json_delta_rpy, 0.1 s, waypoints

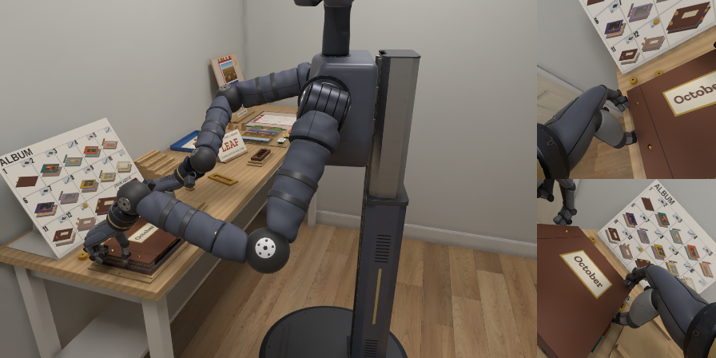R 542 126 851, 23 2 -97, 96 16 23, 56, tips 15 11 124, 23 82 125, 6 83 125, -10 40 66, -21 39 60. L 566 344 844, -1 -10 -100, -100 5 0, 48, tips 15 -15 124, 23 -78 126, 6 -79 125, -10 -40 66, -21 -39 60. Base. Camera 49 1151 1436, 14 -91 -40, -99 -15 -1

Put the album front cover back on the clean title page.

{"right": {"position": {"x": -1.7, "y": 4.9, "z": 3.8}, "rotation": {"roll": 1.1, "pitch": -0.1, "yaw": -0.5}, "grip": 0.42, "thumb": {"thumb_x": 10.0, "thumb_y": 5.6, "thumb_z": -0.8}, "index": {"index_x": 0.0, "index_y": 0.2, "index_z": 0.0}, "ring": {"ring_x": 0.0, "ring_y": 0.0, "ring_z": 0.2}, "little": {"little_x": 0.3, "little_y": 0.1, "little_z": -0.8}}, "left": {"position": {"x": -0.3, "y": -4.4, "z": 0.8}, "rotation": {"roll": -0.4, "pitch": 0.0, "yaw": 0.2}, "thumb": {"thumb_x": 8.1, "thumb_y": 0.5, "thumb_z": 0.2}, "index": {"index_x": 0.3, "index_y": 0.1, "index_z": 0.0}, "ring": {"ring_x": 0.0, "ring_y": 0.0, "ring_z": 0.1}, "little": {"little_x": 0.1, "little_y": 0.0, "little_z": 0.1}}, "base": {"forward": -0.2, "left": 0.0, "turn_left": 0.0}}
